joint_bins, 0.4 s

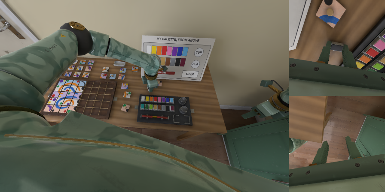R joints 74 71 -88 104 104 -89 21, 421 -397 106, 0 -1 -100, 64 -77 1, 44. L joints 83 20 -114 84 100 -72 32, 466 99 18, 0 0 -100, -84 -54 0, 29. Torso joints 365. Base. Camera 118 20 582, 44 15 -88, 31 -95 0

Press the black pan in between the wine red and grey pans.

128 128 128 128 128 128 128 102 144 129 131 150 139 115 141 0 128 128 128 128
